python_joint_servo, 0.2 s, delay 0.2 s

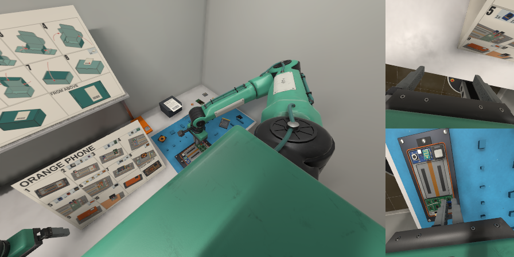R joints 70 70 -106 128 62 -68 -24, 377 -321 52, 0 0 -100, 100 -3 0, 10. L joints 21 71 -35 137 69 -94 56, 365 333 154, 0 0 -100, 2 -100 0, 110. Torso joints 708. Base. Head -42 53. Camera 108 -49 688, 44 -40 -80, -67 -75 0
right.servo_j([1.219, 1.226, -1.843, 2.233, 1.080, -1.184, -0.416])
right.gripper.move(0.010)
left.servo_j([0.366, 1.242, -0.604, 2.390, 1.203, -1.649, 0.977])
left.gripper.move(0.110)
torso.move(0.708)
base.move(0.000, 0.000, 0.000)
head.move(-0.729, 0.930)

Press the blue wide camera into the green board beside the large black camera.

right.servo_j([1.198, 1.218, -1.850, 2.226, 1.053, -1.171, -0.403])
right.gripper.move(0.000)
